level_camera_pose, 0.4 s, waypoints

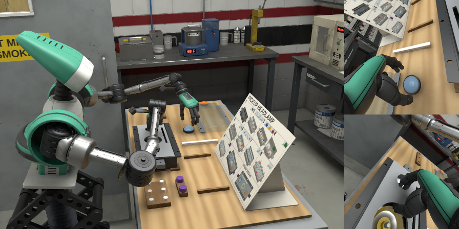R -117 695 1388, -5 99 9, -15 -10 98, 39, tips 15 20 124, 24 74 125, 7 76 125, -10 43 56, -22 42 51. L 58 698 1527, 1 100 0, -64 1 77, 69, tips 15 -5 125, 23 -89 126, 6 -89 125, -10 -40 66, -22 -39 60. Base. Camera 773, -1 40 92, 100 3 0
R471674597495599509485490598039t500500500i500500500m500500500r500500500l500500500 L515674632501600500436501577069t500500500i500500500m500500500r500500500l500500500 B500500500

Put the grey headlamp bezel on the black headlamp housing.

R472675597498599511485489598025t502524494i499487497m499491498r500499500 Lr500500499
